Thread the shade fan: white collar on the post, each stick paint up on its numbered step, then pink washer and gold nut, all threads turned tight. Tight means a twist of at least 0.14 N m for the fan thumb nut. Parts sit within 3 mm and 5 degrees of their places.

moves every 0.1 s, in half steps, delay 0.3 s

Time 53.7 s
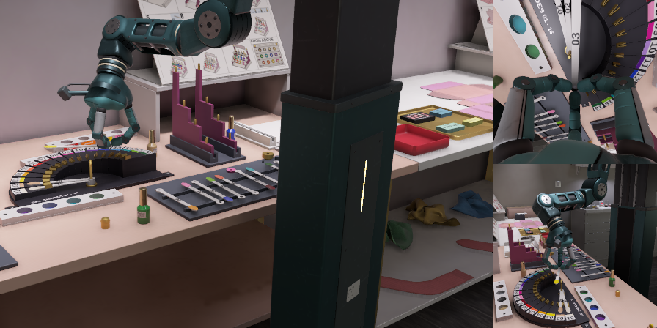C520 R427619605498600500526500597010t500486636i512507636m489506636e488547589

R496500499500502500500m502498499
Rm502498499
R502500501m502498499
hold
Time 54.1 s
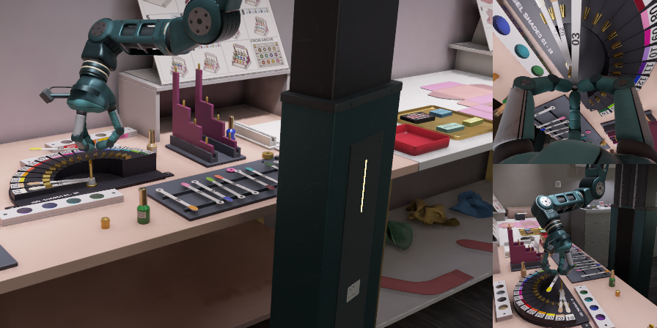C520 R422620603500600500536500593010t500486636i512507637m489506636e485546590

hold
hold
R499506496501498498500
R497514491501498496500
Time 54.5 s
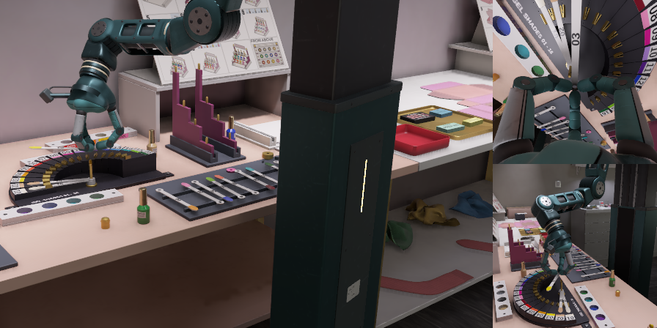C520 R422620603500600500536500593010t500486636i512507637m489506636e485546590

R494518487502498494500
R495518488502498494500
R496516494
R499516497
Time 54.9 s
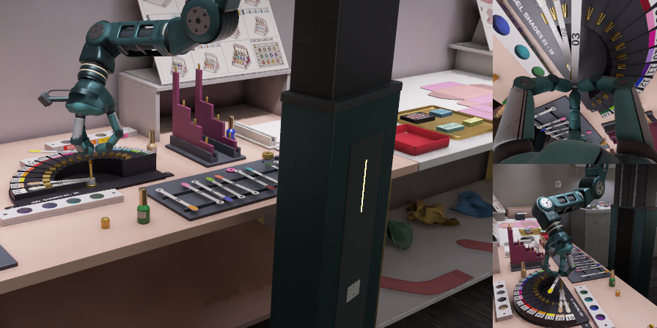C520 R422622602503600500535499594010t500486636i512507637m489506636e483546590

R500514500
R502516501
R500524500
R500534500
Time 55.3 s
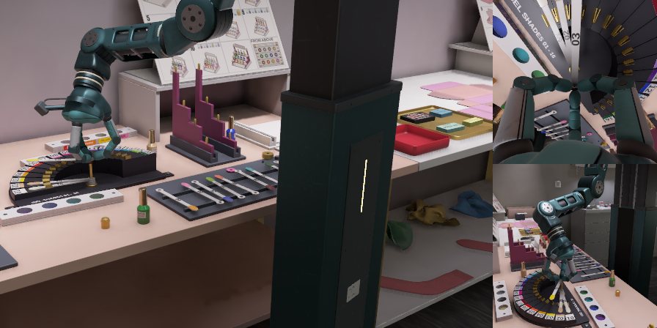C520 R422626601504600501534498594010t500486636i512507637m489506636e482545590

R502540501i497497498m502497498
R502536501i496497497m503497497
R502524501i496497497m503497497
R500512500t500502499i497497498m502498498
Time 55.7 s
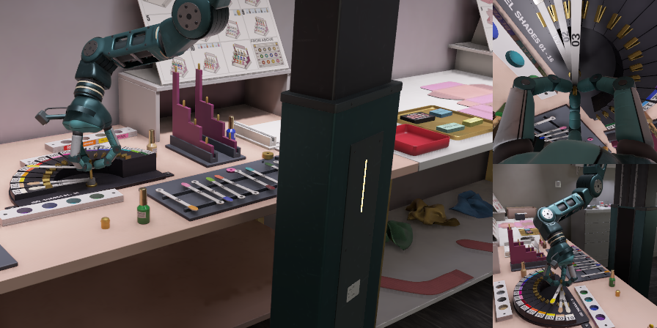C520 R422631601504600501534498594010t500487636i512507637m489506636e479545591

Rt500501499i499499499m501499499
Rt500499500i501500500m499500500
Rt500498500i501501500m499501500
Rt500497500i502501500m498501500
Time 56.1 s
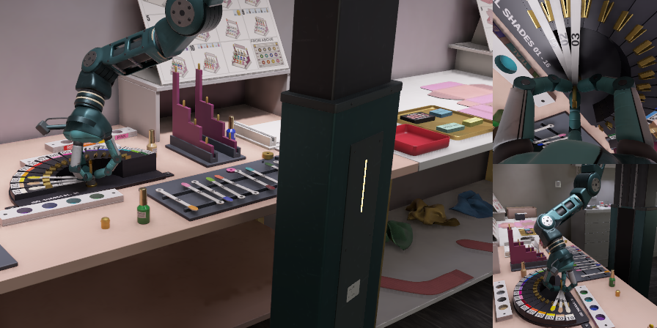C520 R422636601504600501534498594010t500487636i512507637m489506636e476543593

Rt500496500i504502500m496503500
hold
hold
hold
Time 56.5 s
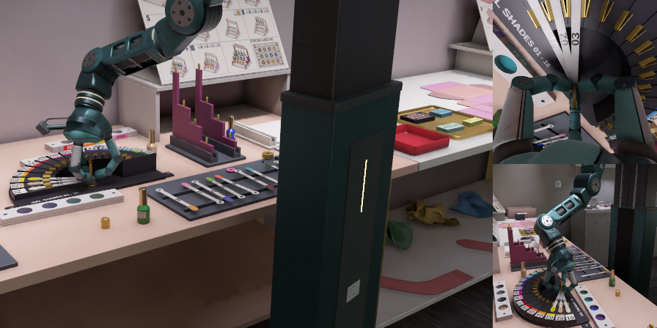C520 R422636601504600501534498594014t500484636i513507637m488507636e476543593

Rt500500501
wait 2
R500482500
R502462501
R502444501
R508438501
